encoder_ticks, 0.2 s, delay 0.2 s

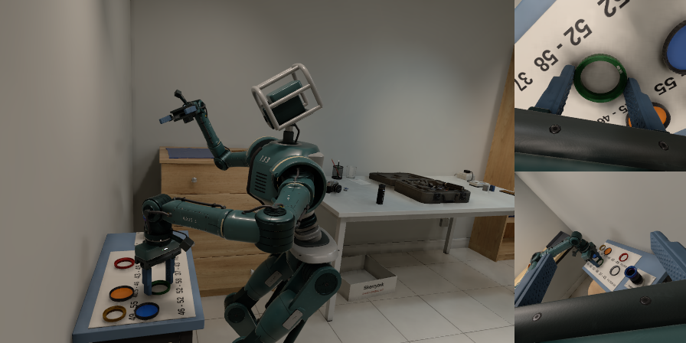R joints 58 57 -6 107 -62 70 7, 436 -227 401, 42 90 -14, 81 -44 -39, 110. L joints 83 67 -85 103 87 -89 -10, 442 351 16, -1 0 -100, 72 70 0, 58. Torso joints 327. Base. Camera 369 1180 524, -19 -95 -23, -98 18 7
2710,2697,1979,3265,1342,2849,2122,110,2988,2812,1078,3216,3035,1034,1930,58,327,0,0,2048

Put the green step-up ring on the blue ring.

2709,2697,1980,3265,1342,2849,2122,110,3027,2805,1109,3217,3066,971,2037,55,327,0,0,2048
